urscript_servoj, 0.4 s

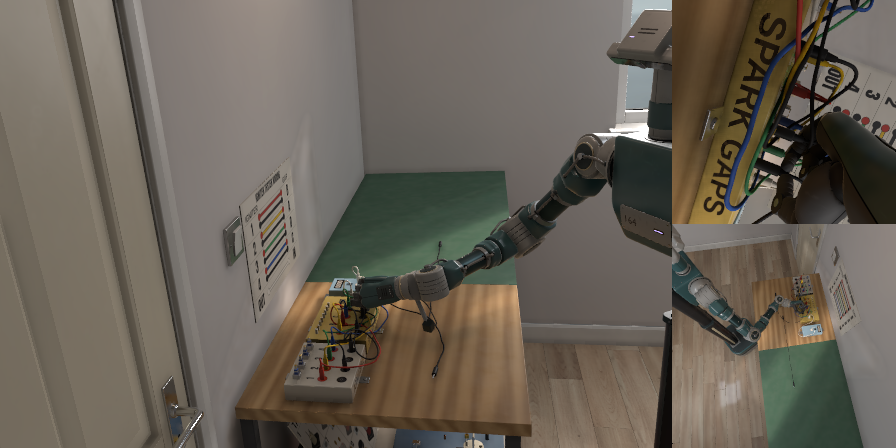R joints 9 42 -22 94 -31 -66 10, 542 -466 71, 7 -93 -37, 100 7 2, 0, tips 16 38 105, 19 55 107, 6 44 66, -10 41 59, -22 41 54. Torso joints 796. Base. Camera 1065 1003 851, -29 -89 -34, -94 33 -8
servoj([0.1518, 0.7342, -0.3762, 1.6469, -0.5436, -1.1470, 0.1752])
rq_move(255)
set_thumb([0.016, 0.038, 0.105])
set_index([0.019, 0.055, 0.107])
set_middle([0.006, 0.044, 0.066])
set_ring([-0.010, 0.041, 0.059])
set_little([-0.022, 0.041, 0.054])
set_torso([0.796])
set_base([0.000, 0.000, 0.0000])

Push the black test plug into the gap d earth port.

servoj([0.1579, 0.7302, -0.3786, 1.7262, -0.5267, -1.2215, 0.1180])
rq_move(226)
set_thumb([0.018, 0.029, 0.107])
set_index([0.018, 0.066, 0.108])
set_middle([0.006, 0.044, 0.075])
set_ring([-0.010, 0.041, 0.066])
set_little([-0.021, 0.040, 0.059])
set_base([0.000, 0.000, 0.0001])
